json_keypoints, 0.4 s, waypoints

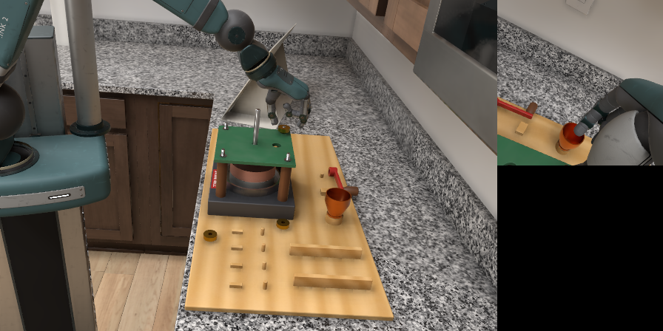R 133 580 1156, -21 13 -97, 47 88 2, 25, tips 15 19 125, 16 75 126, 6 44 74. Base. Camera 980 180 1556, -82 31 -49, 31 95 8
{"arm": {"points": [159.1, 564.1, 1271.8, 123.0, 560.4, 1155.2, 143.9, 599.8, 1156.0], "thumb": [14.6, 19.4, 124.7], "index": [15.6, 74.6, 125.6], "middle": [6.2, 43.5, 74.1]}, "base": [0.0, 0.0, 0.000]}

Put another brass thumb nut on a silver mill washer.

{"arm": {"points": [226.2, 533.8, 1216.5, 186.7, 535.8, 1101.1, 213.4, 571.2, 1101.1], "thumb": [14.8, 19.5, 124.7], "index": [15.5, 74.4, 125.6], "middle": [6.2, 43.6, 74.3]}, "base": [-0.1, 0.0, 0.000]}
